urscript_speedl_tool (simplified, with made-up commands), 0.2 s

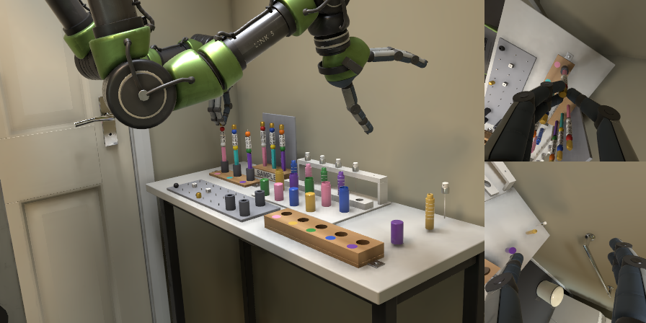R 267 116 927, 78 58 26, 61 -79 -5, 126, tips 0 -75 146, 12 74 147, -12 74 147. L -80 240 1555, -2 100 -1, 50 2 87, 2, tips 0 10 146, 12 -8 147, -12 -10 147. Base. Camera 416, -2 24 97, 100 7 0

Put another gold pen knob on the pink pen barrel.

right: speedl(in_tool([0.000, 0.000, 0.000, 0.00, 0.00, 0.00]), a=5)
right: rq_move(0)
right: set_thumb([0.000, 0.000, 0.000])
right: set_index([0.000, 0.000, 0.000])
right: set_middle([0.000, 0.000, 0.000])
left: speedl(in_tool([0.002, -0.004, 0.005, -0.03, -0.01, -0.43]), a=5)
left: rq_move(255)
left: set_thumb([0.000, 0.015, 0.007])
left: set_index([0.000, -0.006, 0.003])
left: set_middle([0.000, -0.015, 0.007])
set_base([0.000, 0.000, 0.00])
